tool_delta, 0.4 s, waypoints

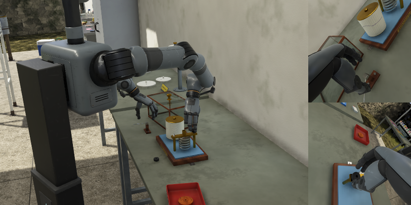R 152 695 1578, 0 100 0, -30 0 -95, 30, tips 16 23 124, 26 70 125, 6 70 125, -13 40 66. L -85 745 1859, 0 100 0, -99 0 17, 64, tips 17 -6 124, 27 -87 125, 6 -87 124, -16 -87 121. Base. Camera 837, -2 34 94, 100 6 0

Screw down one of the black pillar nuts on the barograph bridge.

R498499499500501397501t500500500i500500500m500500500r500501499 L500500500t500500500i500500500r500499500 B500500500
